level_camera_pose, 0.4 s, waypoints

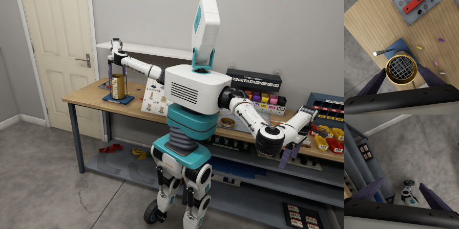R 609 637 810, 0 100 0, -75 0 -66, 128. L -396 545 1642, 0 100 0, 70 0 71, 108. Base. Camera 750, 3 46 89, 100 -7 0
R652659453500600500425500434128 L401636661500600500570500571108 B500500500

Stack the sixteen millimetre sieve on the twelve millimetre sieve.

L401634661500600500570500571117
